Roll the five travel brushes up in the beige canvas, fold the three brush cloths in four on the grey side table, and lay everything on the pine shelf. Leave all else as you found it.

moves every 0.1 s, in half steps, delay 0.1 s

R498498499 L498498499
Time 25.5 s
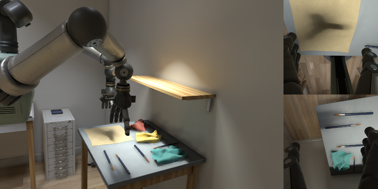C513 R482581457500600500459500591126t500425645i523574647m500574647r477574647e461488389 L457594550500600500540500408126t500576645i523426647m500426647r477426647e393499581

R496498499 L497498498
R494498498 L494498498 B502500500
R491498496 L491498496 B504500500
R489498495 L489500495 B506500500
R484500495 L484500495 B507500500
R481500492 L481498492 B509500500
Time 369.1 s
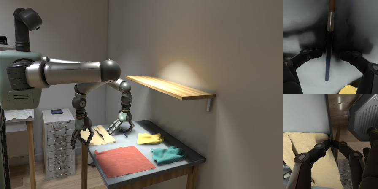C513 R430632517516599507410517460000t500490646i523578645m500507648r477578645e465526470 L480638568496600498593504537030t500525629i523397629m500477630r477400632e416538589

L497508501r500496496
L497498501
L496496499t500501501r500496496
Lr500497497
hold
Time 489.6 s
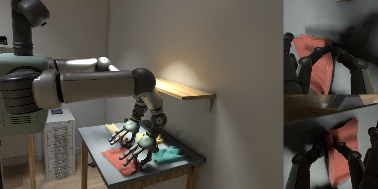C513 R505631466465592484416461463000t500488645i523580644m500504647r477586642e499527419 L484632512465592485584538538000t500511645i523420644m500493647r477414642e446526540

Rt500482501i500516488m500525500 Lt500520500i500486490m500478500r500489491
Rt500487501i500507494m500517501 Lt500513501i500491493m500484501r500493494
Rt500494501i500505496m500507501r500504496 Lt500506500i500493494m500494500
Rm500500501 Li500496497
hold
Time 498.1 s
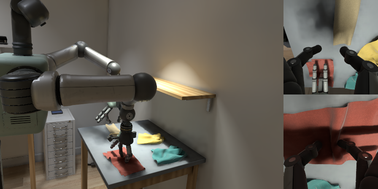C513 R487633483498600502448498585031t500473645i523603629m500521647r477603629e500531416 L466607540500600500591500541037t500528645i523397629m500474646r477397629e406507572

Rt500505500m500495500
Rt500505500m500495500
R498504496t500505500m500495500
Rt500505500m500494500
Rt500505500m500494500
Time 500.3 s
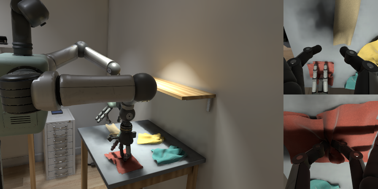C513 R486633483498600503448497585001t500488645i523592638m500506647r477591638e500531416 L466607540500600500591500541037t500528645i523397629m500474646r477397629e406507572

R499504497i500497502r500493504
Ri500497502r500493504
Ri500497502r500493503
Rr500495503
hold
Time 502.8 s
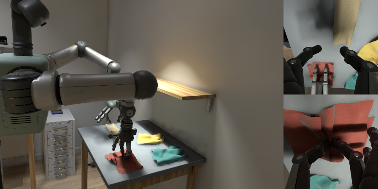C513 R487628482498600503448497585000t500488645i523578645m500506647r477578645e500529415 L466607540500600500591500541037t500528645i523397629m500474646r477397629e406507572

R497464498500502500500
R494464498498504499500e495470504
R491462499497506498500e491456511
R486462500497508498500e488458514
R482464498497508498500e492470509
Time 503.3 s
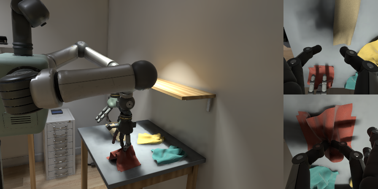C513 R485619482499600501451499587000t500488644i523578645m500506647r477578645e499520415 L466607540500600500591500541037t500528645i523397629m500474646r477397629e406507572

R482466498e492470505
R483466501500502500500e487462508
R480466501500502500500e486464510
R480470501e490474508
R482474502
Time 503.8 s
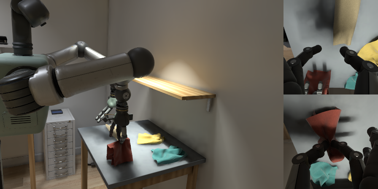C513 R480610483500600500454500589000t500488644i523578645m500506647r477578645e496510417 L466607540500600500591500541037t500528645i523397629m500474646r477397629e406507572

R486478503
R489482502
R493488500
hold
hold
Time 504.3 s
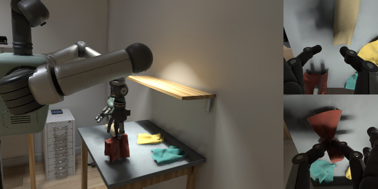C513 R477605484500600500454500589000t500488644i523578645m500506647r477578645e495507418 L466607540500600500591500541037t500528645i523397629m500474646r477397629e406507572

hold
hold
hold
hold
hold
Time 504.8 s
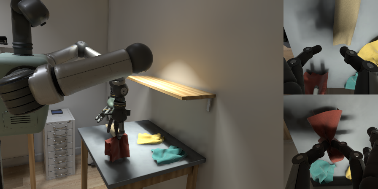C513 R478605484500600500454500589000t500488644i523578645m500506647r477578645e495507418 L466607540500600500591500541037t500528645i523397629m500474646r477397629e406507572

hold
hold
hold
hold
hold
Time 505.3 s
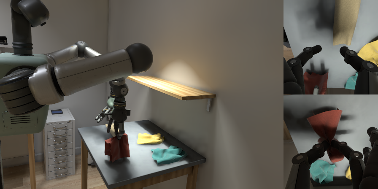C513 R478605484500600500454500589000t500488644i523578645m500506647r477578645e495507418 L466607540500600500591500541037t500528645i523397629m500474646r477397629e406507572

hold
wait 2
R494498501503500502500
R490496505508500503500
R487494508511500505500
R483492511514500507500
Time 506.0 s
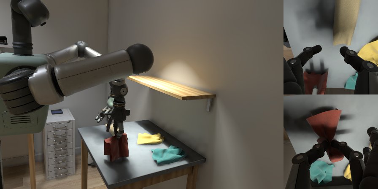C513 R476605485499600503454496589000t500488644i523578645m500506647r477578645e496508417 L466607540500600500591500541037t500528645i523397629m500474646r477397629e406507572

R482494512514500507500
R485494512514500507500
R485496509515500510500
R487496506516500508500
R492498502514500507500
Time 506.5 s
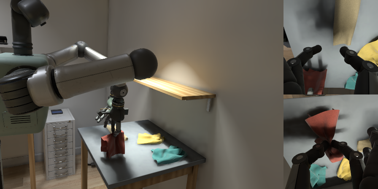C513 R472604489491598517455481587000t500488644i523578645m500506647r477578645e499511410 L466607540500600500591500541037t500528645i523397629m500474646r477397629e406507572

R493498500514500507500
R494498498514500507500
R493498496514500507500
R494502494514500507500
R497504493514500507500
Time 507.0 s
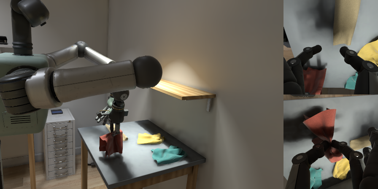C513 R470604489485594530456467583000t500489644i523578645m500507647r477578645e502516401 L466607540500600500591500541037t500528645i523397629m500474646r477397629e406507572

R496504495515500510500e505522463
R496504495515500510500
R496504495514500507500
R496504495514500507500
R498506496514500507500
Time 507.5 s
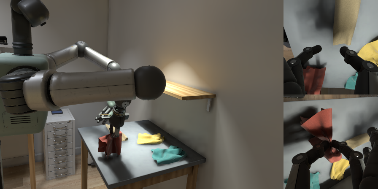C513 R469605489478588542459452578000t500489644i523578645m500507647r477578645e503522390 L466607540500600500591500541037t500528645i523397629m500474646r477397629e406507572

R503510492514500507500
R506516480514502507500
R512522467514502507500
R516526460514500507500
R518530457513500506500
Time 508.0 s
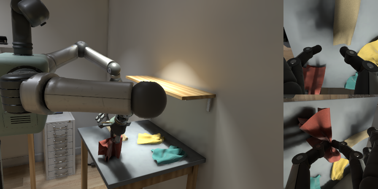C513 R471609484472580554463440571000t500489644i523578645m500507648r477578645e503531376 L466607540500600500591500541037t500528645i523397629m500474646r477397629e406507572

R515526462510500507500
R514526464508500505500
R515524467505500503500
R515524467503500502500e489510469
R515524469504500501500e488506471
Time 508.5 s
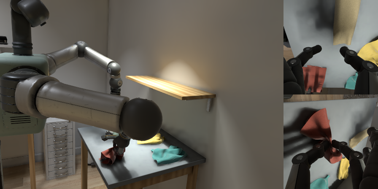C513 R476616475469574560466433566000t500489644i523578645m500507648r477578645e499539361 L466607540500600500591500541037t500528645i523397629m500474646r477397629e406507572

R515522467504500501500
R515522467503500502500
R515524467
R515524467502500501500
R514522468
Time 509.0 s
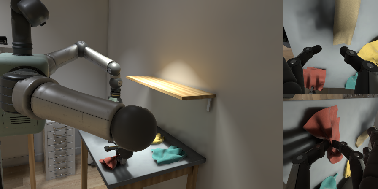C513 R481623466468572562467430563000t500489644i523578645m500507648r477578645e496541353 L466607540500600500591500541037t500528645i523397629m500474646r477397629e406507572

R515520467502500501500
R515518467
R512516470
R511512472
R510506478
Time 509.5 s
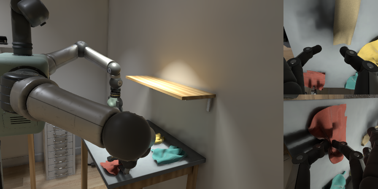C513 R485628458467571563467429563000t500489644i523578645m500507648r477578645e492543347 L466607540500600500591500541037t500528645i523397629m500474646r477397629e406507572

R507504483
hold
R499500497
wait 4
R497496501
hold
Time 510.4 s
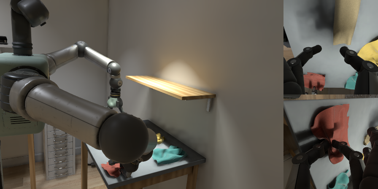C513 R486629455467571562467429563000t500489644i523578645m500507648r477578645e491543345 L466607540500600500591500541037t500528645i523397629m500474646r477397629e406507572

R499498502
hold
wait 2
Rt500523488m500461473r500501499
Rt500513493i500508496m500474484r500508496
Rt500496499i500517491m500500495r500517490
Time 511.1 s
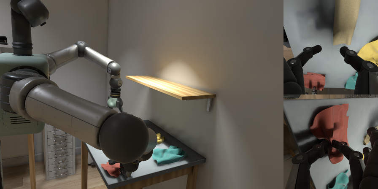C513 R486629455467571562467429563000t500489644i523578645m500507648r477578645e491543345 L466607540500600500591500541037t500528645i523397629m500474646r477397629e406507572

Rt500485501i500517490m500517499r500516490
Rt500483501i500513491m500520499r500513491
Rt500484501i500510492m500520501r500512491
Rt500493501i500509493m500509501
Rm500502500
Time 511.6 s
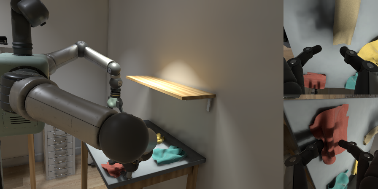C513 R486629455467571563467429563034t500474645i523598633m500525646r477599632e491543345 L466607540500600500591500541037t500528645i523397629m500474646r477397629e406507572

hold
Rm500499500
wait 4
R504496486
R511492472
R519482460e486480477
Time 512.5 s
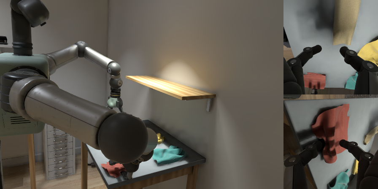C513 R487629453467571563467429563035t500473645i523603629m500525646r477603629e491543344 L466607540500600500591500541037t500528645i523397629m500474646r477397629e406507572

R520474458e483476475
R522458462498494499500
R520448470495488497500
R519444482493486496500
R517446492493484496500
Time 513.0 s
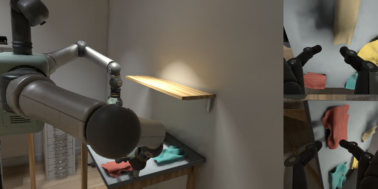C513 R493619443465573559462431562035t500473645i523603629m500525646r477603629e487537338 L466607540500600500591500541037t500528645i523397629m500474646r477397629e406506572

R515456503493482496500
R513464509493480496500
R513470516492480495500
R516472520492478495500
R515478524492480495500
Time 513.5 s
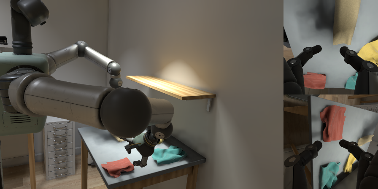C513 R498609445459578548449437559035t500473645i523603629m500525646r477603629e491530345 L466607540500600500591500541037t500528645i523397629m500474646r477397629e406506572

R511484527494482494500
R508490524496486495500
R504496519498490496500
R501498510497494498500
R499498502498498499500
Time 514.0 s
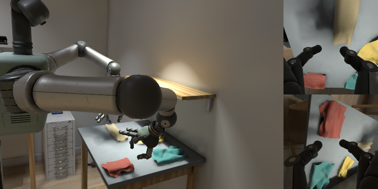C513 R501606451457582538438442554035t500473645i523603629m500525646r477603629e497525357 L466607540500600500591500541037t500528645i523397629m500474646r477397629e406506572

hold
hold
R496500499500496493500t500497500m500503500e499486504
R492500502498492484500t500494500m500506500
R488500504496486476500t500495500
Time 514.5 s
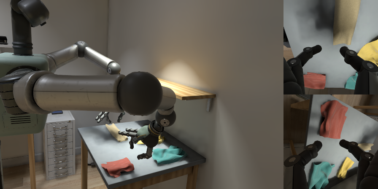C513 R500607451459583537435445553037t500472645i523603629m500526646r477603629e498523359 L466607540500600500591500541037t500528645i523397629m500474646r477397629e406507572

R485500505497482472500
R483502503497480472500
R484504502496480473500
R486504503498480475500
R485506505496478476500
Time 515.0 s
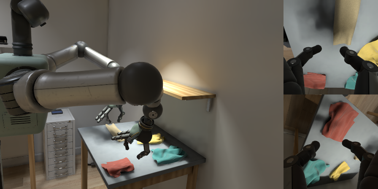C513 R497608452476593528416465541046t500468645i523603629m500531646r477603629e498518361 L466607540500600500591500541037t500528645i523397629m500474646r477397629e406507572

R485506505495478478500
R485506505496478481500
R486508503495478482500
R486510503495478482500
R483510503497478483500
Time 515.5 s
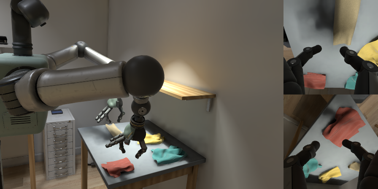C513 R494610453489597521404484523046t500468645i523603629m500531646r477603629e499515367 L466607540500600500591500541037t500528645i523397629m500474646r477397629e406507572

R483510503497478486500
R486510503496478488500
R486510503496476488500
R485510505497476491500
R483512503495476492500
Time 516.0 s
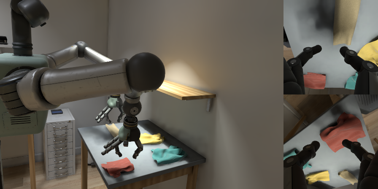C513 R491613454497599516400497502046t500468645i523603629m500531646r477603629e500514374 L466607540500600500591500541037t500528645i523397629m500474646r477397629e406507572

R484512502495474492500e503492533
R483510503494472494500
R484510506491468496500
R484512506488466500500
R482514505487468501500
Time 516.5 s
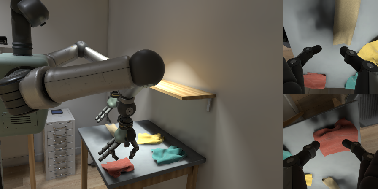C513 R487617455499600509403501475046t500468645i523603629m500531646r477603629e501512384 L466607540500600500591500541037t500528645i523397629m500474646r477397629e406507572

R483518503487470501500
R489522502490478501500
R492526502493486500500
R496536499497492501500
R499546494
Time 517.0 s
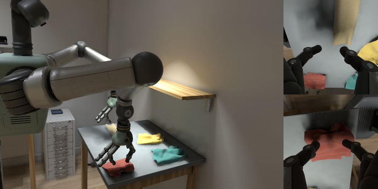C513 R484622456497600499410497456046t500468645i523603629m500531646r477603629e501513395 L466607540500600500591500541037t500528645i523397629m500474646r477397629e406507572

R500544493
R500538493e503520509
R499520497e501510510
hold
Rt500499500
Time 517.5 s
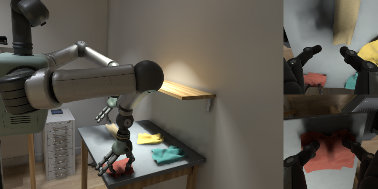C513 R484633455497600499411497455045t500468645i523603629m500531646r477603629e503519397 L466607540500600500591500541037t500528645i523397629m500474646r477397629e406507572

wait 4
R499500497
hold
Rm500500501
hold
Rt500499499
hold
R499490497499498497500t500503500m500496500
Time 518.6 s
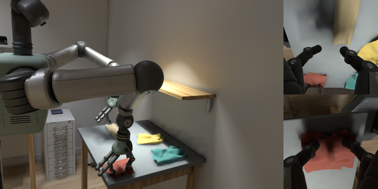C513 R484633455497600499411497455046t500467645i523603629m500531647r477603629e503520397 L466607540500600500591500541037t500528645i523397629m500474646r477397629e406507572

R501470498499492494500t500507500m500494499
R502454501498484492500t500511500
R502450501496478488500t500504500m500494499
R505456503495474485500t500504500m500495500
R508468505497474483500t500504500
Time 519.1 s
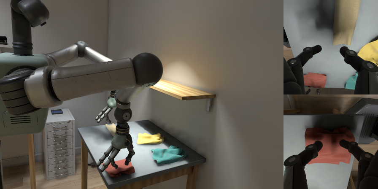C513 R485625455504600498416502445033t500475645i523603629m500525646r477603629e501513399 L466607540500600500591500541037t500528645i523397629m500474646r477397629e406507572

R510478507497472483500t500503499m500496499
R511484505495472485500t500513496i500497502m500481493r500497502
R514484504497472483500t500501500i500499500m500499500r500500499
R517486504498472484500t500505499i500499500m500493498r500499500
R516488505497472486500t500496502i500502498m500508503r500502498e489482517
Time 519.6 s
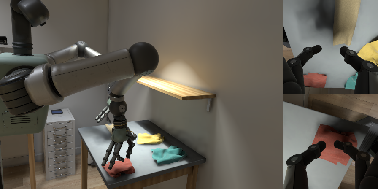C513 R489618457520598497434511425012t500482643i523600631m500512643r477600631e498506405 L466607540500600500591500541037t500528645i523397629m500474646r477397629e406507572

R517488507495474485500m500505502
R520490506497474483500i500501500r500501500
R520492506498472484500i500501500r500501500
R518494505498472484500
R518494505497474483500
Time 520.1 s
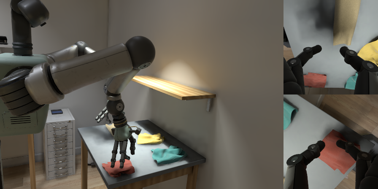C513 R495616459534594501458516411023t500479645i523603629m500519646r477603629e496502408 L466607540500600500591500541037t500528645i523397629m500474646r477397629e406507572

R520496506497476483500
R520498506498476484500
R520498506498476484500
R520498506497476483500
R520500506497474483500
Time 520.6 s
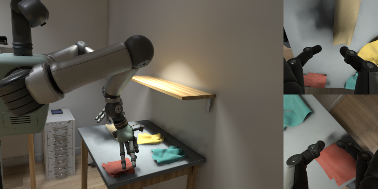C513 R501615462546588508483518403023t500479645i523603629m500519646r477603629e495501411 L466607540500600500591500541037t500528645i523397629m500474646r477397629e406507572

R518504505498474484500
R518506505498474484500e512524489
R520508506497474483500e520538480
R521510504495474485500e523546472
R523510505497474483500e524548463
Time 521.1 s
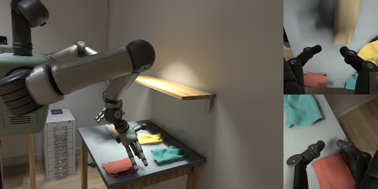C513 R507616464556581518510515402023t500479645i523602629m500519646r477603629e497506410 L466607540500600500591500541037t500528645i523397629m500474646r477397629e406507572

R522510507498474484500e522550455
R520514506498474484500e521552447
R520516506497472486500e518552443
R522516507495472485500e514550435
R523516505495474485500e508546433
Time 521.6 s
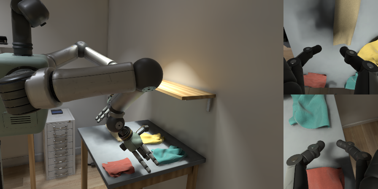C513 R512619466561574529533509406023t500479645i523602629m500519646r477603629e502519397 L466607540500600500591500541037t500528645i523397629m500474646r477397629e406507572

R519516503497476486500e503542433
R515512503498480489500e501534443
R512510503498484492500e497520460
R507506504499488494500e498512475
hold
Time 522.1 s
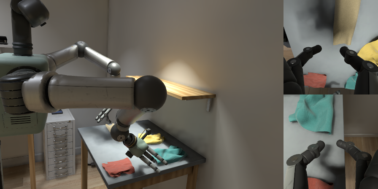C513 R519624469562568540554500416023t500479645i523602629m500519646r477603629e504529383 L466607540500600500591500541037t500528645i523397629m500474646r477397629e406507572

R498498499
hold
R498498499
R498500499499498497500t500503500m500498500
R498504499499494494500m500496499e498512489
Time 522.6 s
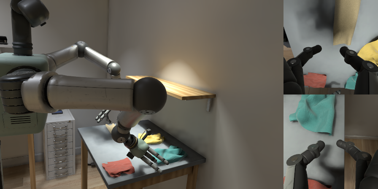C513 R519624469562567541556500417023t500479645i523602629m500519646r477603629e504529381 L466607540500600500591500541037t500528645i523397629m500474646r477397629e406507572

R498508499498490492500t500510497i500498502m500485495r500498502e496518481
R499512497498486489500t500501500i500500499m500499500r500500499e498514482
R501514498496484488500t500505499i500499500m500494499r500499500e502502497
R502514501496484488500t500498502i500502498m500506503r500501499e500494507
R503512502496486488500t500498501i500504496r500504496e502494516
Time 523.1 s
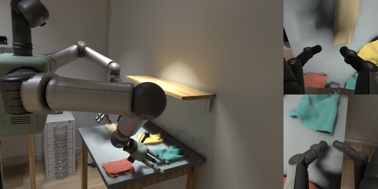C513 R519627469563563546564492423011t500484644i523600632m500513645r477600631e503532378 L466607540500600500591500541037t500528645i523397629m500474646r477397629e406507572

R504514501497488491500i500504496r500504496e502498516
R506512502497490493500i500504496r500504496
R506510502499492494500r500503498
R508510503499494494500i500504496r500502498
R509510504r500504497
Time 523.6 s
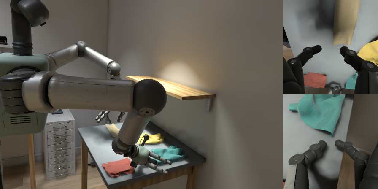C513 R521631470563560550570485431017t500482645i523599632m500516647r477600632e504531382 L466607540500600500591500541037t500528645i523397629m500474646r477397629e406507572

R513512506499498497500r500502498
R520510510
R525508514
R525502514r500502498
R520502510
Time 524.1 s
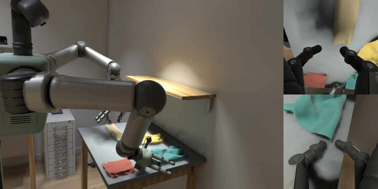C513 R526633473563558551571483432016t500482645i523599632m500516647r477601631e504532385 L466607540500600500591500541037t500528645i523397629m500474646r477397629e406507572

R517502507
R511502505t500499501
R506502502
Rt500498501
hold
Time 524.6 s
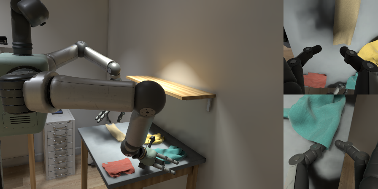C513 R530633475563558551571483432015t500483644i523599632m500516647r477601631e504532386 L466607540500600500591500541037t500528645i523397629m500474646r477397629e406507572

hold
Rt500502501i500503497m500497500r500502498
R501500498t500504501m500495500
Rm500495500
R503498499t500505500i500504496m500495500
R501498498t500505500m500495500
Rt500505500m500495500
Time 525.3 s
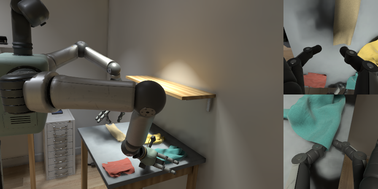C513 R531633475563558551571483432006t500487645i523598633m500511647r477600631e504532386 L466607540500600500591500541037t500528645i523397629m500474646r477397629e406507572

Rt500505500m500494500
Rt500505500m500494500
Rt500506499m500493499
Rt500507499m500492499
Rt500508497i500504497m500488495r500502498
Rt500518491i500501499m500473485r500499500
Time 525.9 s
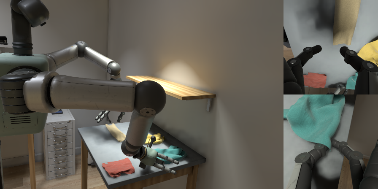C513 R531633475563558551571483432000t500491646i523598633m500508649r477600631e504532386 L466607540500600500591500541037t500528645i523397629m500474646r477397629e406507572

Rt500523487i500497502m500467479r500496503
Rt500519490i500493505m500472484r500493505
R497496498t500519490i500494505r500494504
R492480497501502506500t500520490i500493505m500471483r500497502 L498498499498500499500
R487460498503506514500i500493504m500470483 L498498499497500498500
